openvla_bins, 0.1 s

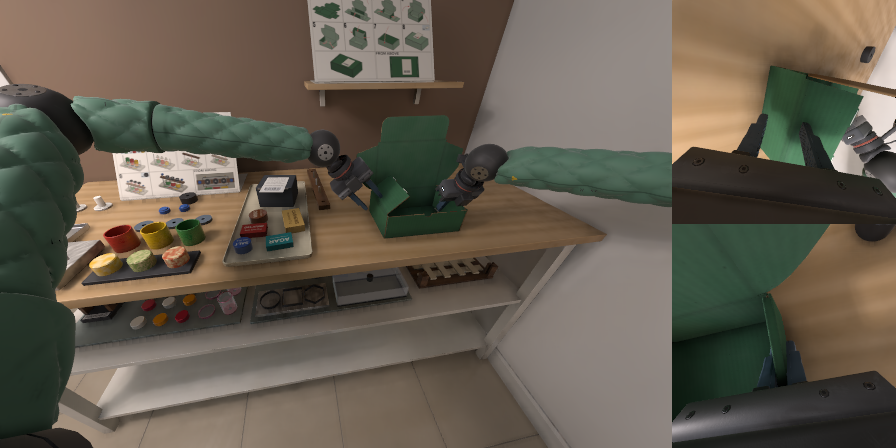R 348 -57 730, -7 43 90, 99 -9 12, 8. L 104 -71 661, 66 55 51, 73 -62 -28, 45. Base. Camera 1238, 0 -82 -57

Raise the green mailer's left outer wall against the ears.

128 128 128 128 128 128 10 135 128 129 131 119 137 123 128 128 128
